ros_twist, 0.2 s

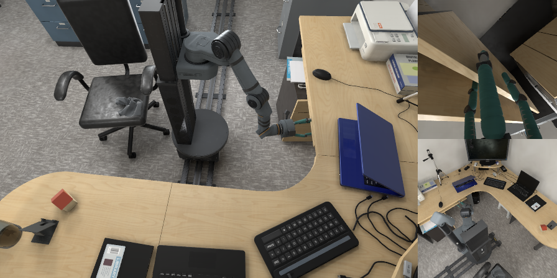R 716 -150 621, 97 23 1, 1 -1 -100, 80. Base. Camera 275 -983 1738, -11 52 -85, 99 12 -6

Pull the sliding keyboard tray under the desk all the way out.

twist: {linear: {x: 0.071, y: -0.003, z: 0.001}, angular: {x: 0.00, y: 0.00, z: 0.00}}
gripper: {position: 0.080}
cmd_vel: {linear: {x: 0.000, y: 0.000}, angular: {z: 0.00}}
